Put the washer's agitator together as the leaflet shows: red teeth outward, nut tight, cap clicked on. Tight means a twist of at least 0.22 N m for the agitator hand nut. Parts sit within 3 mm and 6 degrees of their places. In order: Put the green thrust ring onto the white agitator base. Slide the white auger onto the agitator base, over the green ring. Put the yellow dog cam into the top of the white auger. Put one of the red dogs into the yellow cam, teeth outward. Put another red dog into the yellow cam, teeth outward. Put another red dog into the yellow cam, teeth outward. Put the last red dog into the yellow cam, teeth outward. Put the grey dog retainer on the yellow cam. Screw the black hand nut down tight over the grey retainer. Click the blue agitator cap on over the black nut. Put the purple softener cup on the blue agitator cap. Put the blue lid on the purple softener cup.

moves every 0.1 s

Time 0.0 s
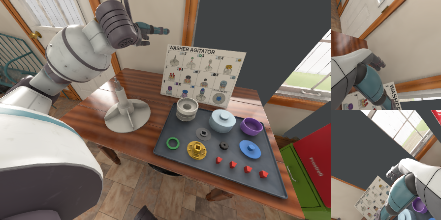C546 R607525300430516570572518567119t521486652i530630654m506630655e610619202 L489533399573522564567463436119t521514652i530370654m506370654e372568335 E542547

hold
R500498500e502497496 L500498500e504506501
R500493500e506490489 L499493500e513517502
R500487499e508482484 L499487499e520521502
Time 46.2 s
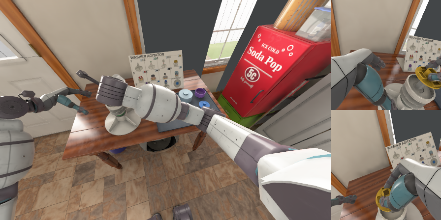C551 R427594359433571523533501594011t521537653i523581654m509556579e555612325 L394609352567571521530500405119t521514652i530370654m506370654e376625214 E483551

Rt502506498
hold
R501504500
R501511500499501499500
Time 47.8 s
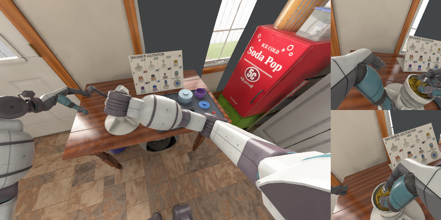C551 R427610359434572522534502594011t522537652i523581654m509556579e560618320 L394609352567571521530500405119t521514652i530370654m506370654e376625214 E483551

Rt500504499i500495499
Rt500501500i500499500
Rt500499500i500501500
hold
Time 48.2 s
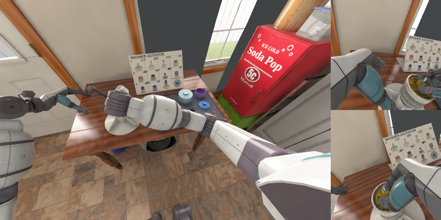C551 R427610359434572522534502594013t522536653i523582654m509556579e560618320 L394609352567571521530500405119t521514652i530370654m506370654e376625214 E483551

Rt500499500i500501500
Rt500499500i500501500
Rt500497500i500503500
Rt500496500i499504500
Rt500495500m500499503
Rt500496500m500500507
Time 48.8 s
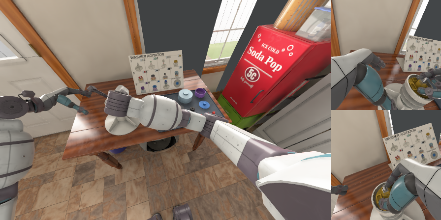C551 R427610359434572522534502594020t522531653i522587654m509555581e560618320 L394609352567571521530500405119t521514652i530370654m506370654e376625214 E483551

Rm500500507
Rm500500505
Ri500501500
Rm500499501
hold
R502499499t500500501m500500506
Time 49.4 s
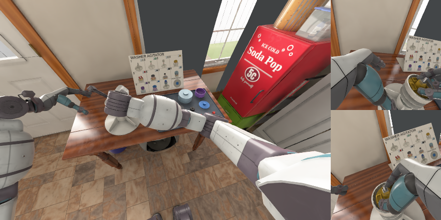C551 R427610359434572522534502594021t522529653i522587654m509554587e560618320 L394609352567571521530500405119t521514652i530370654m506370654e376625214 E483551

R509493497500500499500t499503501i500497501
R519487496500499498500t500504500
R533488497500497496500t500505500i500496500e529491506
R545494499500495493500t500502499i500497499e543487506
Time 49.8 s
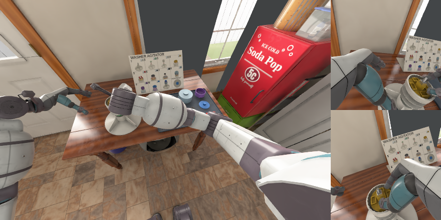C551 R435606358436574521532501595017t522533653i523585655m509554593e566616321 L394609352567571521530500405119t521514652i530370654m506370654e377625214 E483551

R551500502499493491500t500505499i501494499m500500498e551485504
R552504503499493491500t499501500i500497500m499500500e554484500
R552507503499493491500t500501500i500499500e555483497
R551507503499493490500t500504499i500496499m500500498e555481495
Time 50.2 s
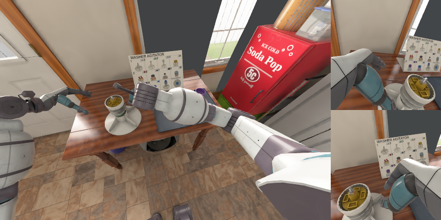C551 R457607358444581515523497597012t521535653i523581655m508554592e589609321 L394609352567571521530500405119t521514652i530370654m506370654e376625214 E483551

R551509503499493490500t500499500i500501500m500500501e554479493
R551510503499493491500t500502500i500498500m500500499e554478490
R551511503499493491500t500504499i500496499m500500496e553476487
R551510504499494491500i501494499m500500496e551474486
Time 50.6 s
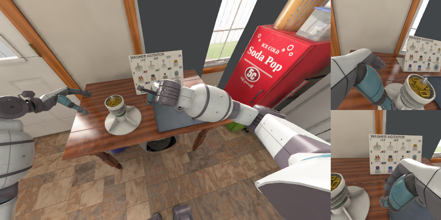C551 R480612359455589509512496599008t521538652i523578654m508554590e612600317 L394609352567571521530500405119t521514652i530370654m506370654e376625214 E483551

R550510504500494491500t500497501i500503501m500500502e549472484
R550512503499493490500e548471481
R550512503499493490500i499505501e545469480
R550513504499493491500e543468478
